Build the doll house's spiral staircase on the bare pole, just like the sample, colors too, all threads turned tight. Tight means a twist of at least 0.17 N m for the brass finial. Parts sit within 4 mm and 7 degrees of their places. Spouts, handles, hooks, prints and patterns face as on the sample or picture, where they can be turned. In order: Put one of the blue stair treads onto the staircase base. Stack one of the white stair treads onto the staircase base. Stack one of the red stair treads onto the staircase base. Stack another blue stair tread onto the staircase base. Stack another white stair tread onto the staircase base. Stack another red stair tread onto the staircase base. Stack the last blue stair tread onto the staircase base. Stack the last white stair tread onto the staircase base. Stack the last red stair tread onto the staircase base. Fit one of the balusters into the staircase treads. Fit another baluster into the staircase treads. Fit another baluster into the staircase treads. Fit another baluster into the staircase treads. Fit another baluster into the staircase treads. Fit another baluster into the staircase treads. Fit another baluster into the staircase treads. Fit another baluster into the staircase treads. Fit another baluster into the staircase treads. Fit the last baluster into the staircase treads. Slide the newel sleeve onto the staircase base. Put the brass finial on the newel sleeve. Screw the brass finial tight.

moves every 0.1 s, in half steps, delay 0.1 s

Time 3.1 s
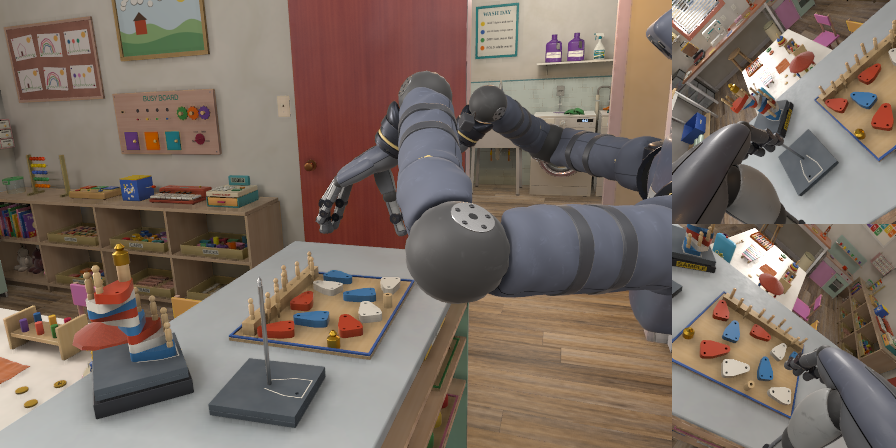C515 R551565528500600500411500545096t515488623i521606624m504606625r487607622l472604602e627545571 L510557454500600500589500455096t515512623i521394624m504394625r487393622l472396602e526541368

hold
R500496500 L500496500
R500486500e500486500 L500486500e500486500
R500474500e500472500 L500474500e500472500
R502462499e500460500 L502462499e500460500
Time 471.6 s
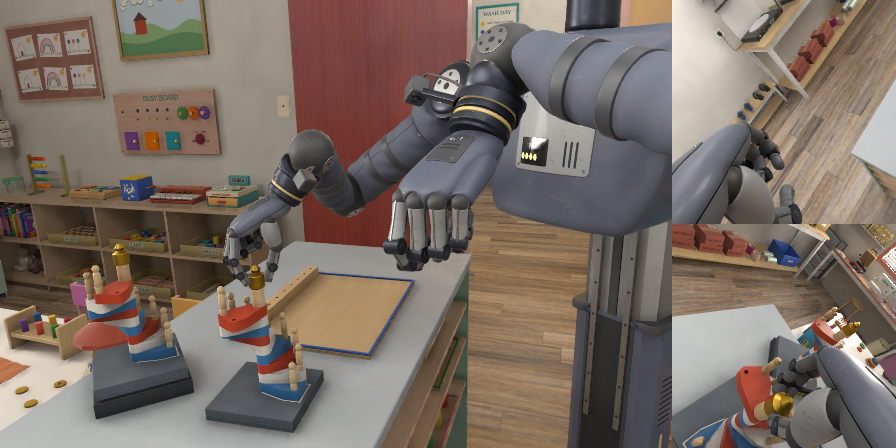C515 R464577457499600500401499489019t514529624i524563625m506564625r490543556l478542551e504561532 L521547374500600500575500566009t518470606i518436607m507456574r490460566l478461559e583517325

R500500500499498498500t501509498i499496499m500496499
Rt500502500i500499500m500499500
R500500500500498500500t500499500i500501500m500501500
R500500500500494500500t500498500i500503500m500503500
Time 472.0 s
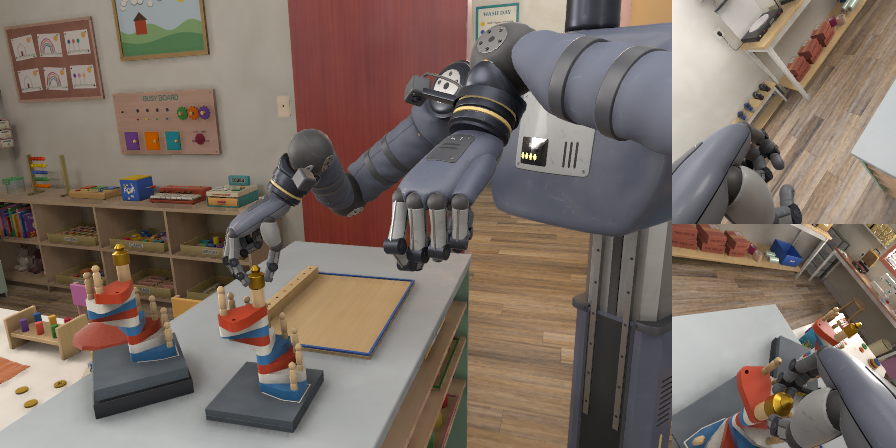C515 R464577457500600500401500488021t514528624i524564625m506565625r490543556l478542551e504561533 L521547374500600500575500566009t518470606i518436607m507456574r490460566l478461559e584517325

R500500500500478500500t500497500i500504500m500504500
R500500500502458499500t500496500i500505500m500505500r500499502l500499501
R501502502502430499500t500496500i500504500
R499502503500406500500t501498500r500498506l501498505
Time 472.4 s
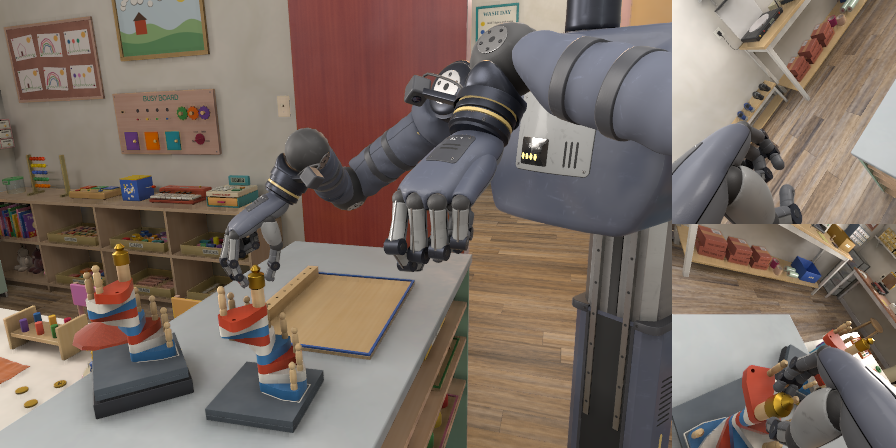C515 R464577457500600501409501458031t514524624i524569625m506570625r490542557l478541551e505556540 L521547374500600500575500566009t518470606i518436607m507456574r490460566l478461559e584517325

R499500503498394501500r500499504l501499504
R500498500497394499500l501499506
R500498500497396499500r500500502
R497498499497398499500r500500502l500499504
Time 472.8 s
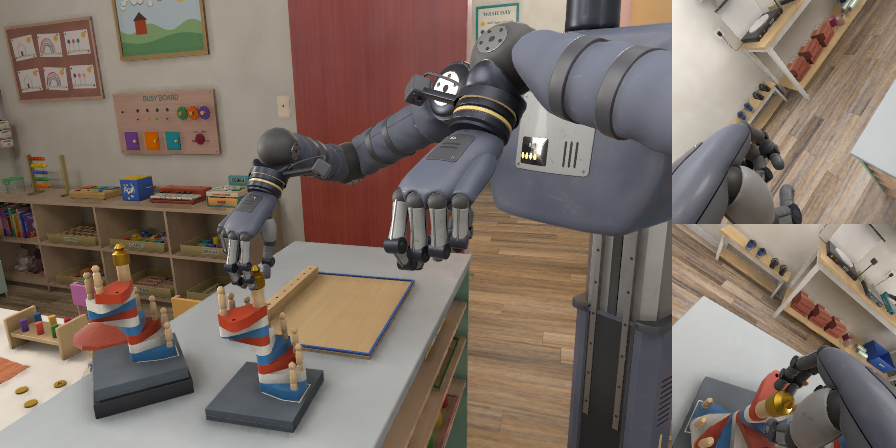C515 R464577457500600501455501411032t515523624i524570625m506571625r490541561l479540557e506547549 L521547374500600500575500566009t518470606i518436607m507456574r490460566l478461559e584517325

R497498499499396498500r500500502l500500502
R497498499500394500500t500502500i500498500m500498500r500500503l500500501
R499500498498408501500t500505500i500495500m500495500
R501500497498434501500t500505500m500495500
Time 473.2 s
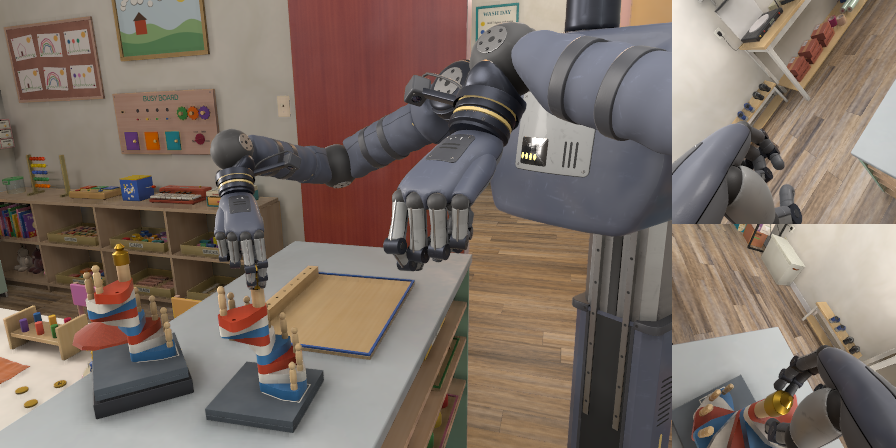C515 R463577457500600501529501404030t515524624i524569625m506570625r490540565l478539559e500547542 L521547374500600500575500566009t518470606i518436607m507456574r490460566l478461559e584517325

R502500499500464500500t500505500i500495500m500495500r500500501
Rt500504500i500495500m500495500
Rt500502500i500499500m500499500
R501500502500502500500t501508498i499496499m500497499r500500499l500500499
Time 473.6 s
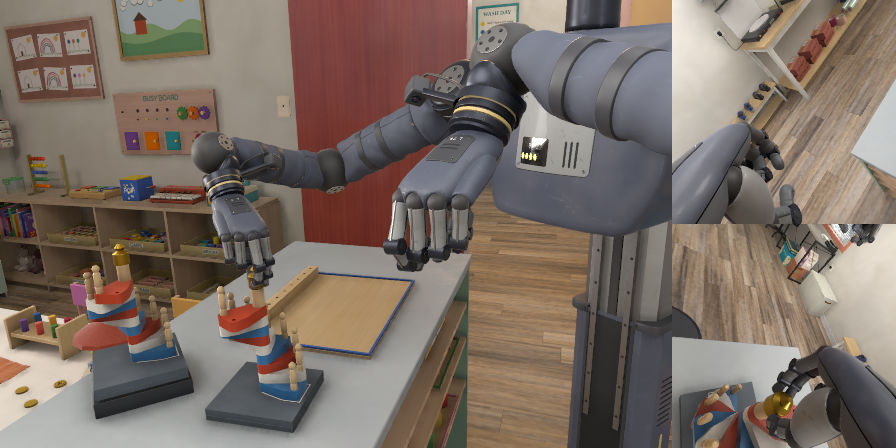C515 R464577457500600500550500413021t515528625i524565626m506564626r490540566l478539559e496548535 L521547374500600500575500566009t518470606i518436607m507456574r490460566l478461559e584517325

R501500502500520500500t502514495i498493497m500495497r500500497l501500497
R501500502500544500500t501511497i499494498m500496498
R501500502500570500500t501512497i499493498m500494498r500500497
R501498502500594500500i499492498r500500497l501500498
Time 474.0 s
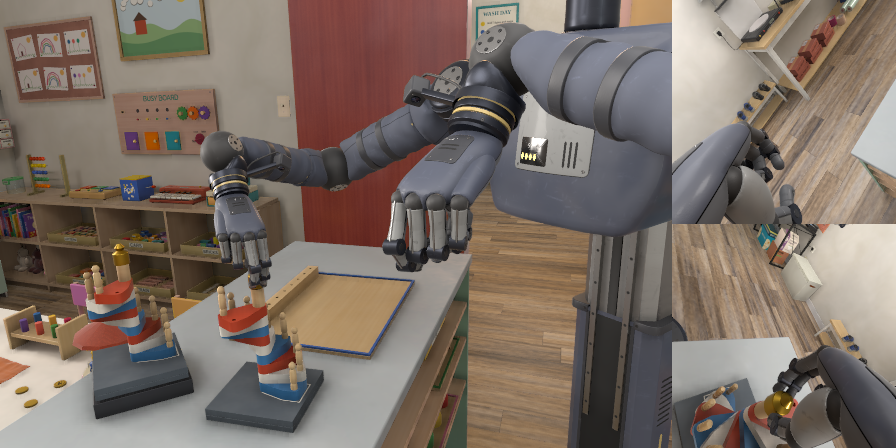C515 R464577457500600500522500402019t515530624i524565625m507563625r490540563l479539557e500547541 L521547374500600500575500566009t518470606i518436607m507456574r490460566l478461559e584517325

R503500501500604500500t502513497l501500498e539486555
R502500499501604502500t502514496i499491498m499492497r500500497l500500498
R502500499501602502500t503516495i499490497m499491497l500500498e519508514
R502500499498600501500r500501497l500500498
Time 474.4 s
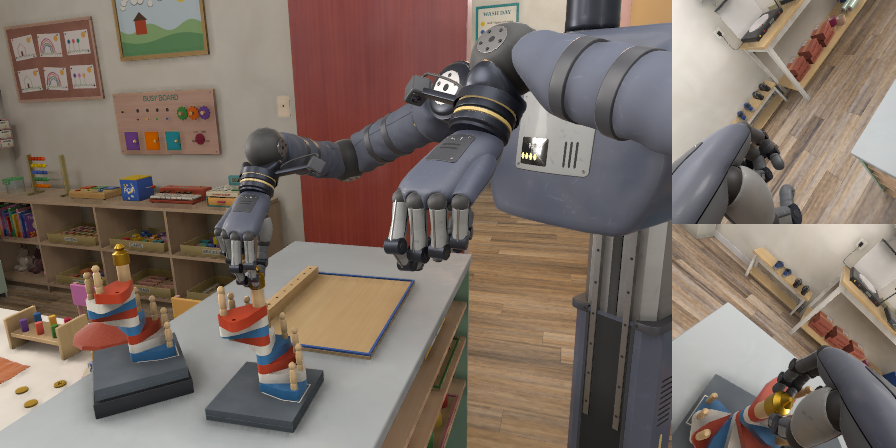C515 R464577457500600501449501414018t514530624i524564625m506563625r490540560l479539554e506546549 L521547374500600500575500566009t518470606i518436607m507456574r490460566l478461559e584517325

R502500499498602501500m500492497l500501498
R501500497501608502500t503517495r500501498l500501498
R499500498503604501500
R499498498500584500500r499501499l500501499
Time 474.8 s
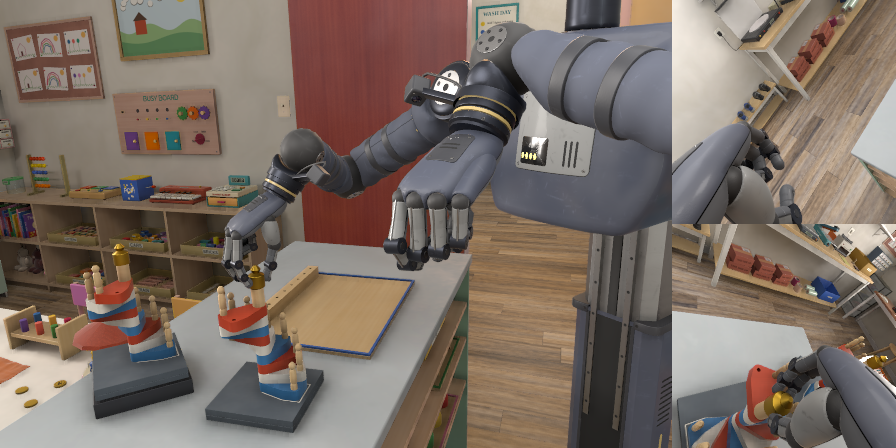C515 R464577457500600500406500465018t514530624i524564625m506563625r490541557l479540552e505553543 L521547374500600500575500566009t518470606i518436607m507456574r490460566l478461559e584517325

R501498497500558500500
R499498498502530499500
Rt504517495r500501499l500501499
hold
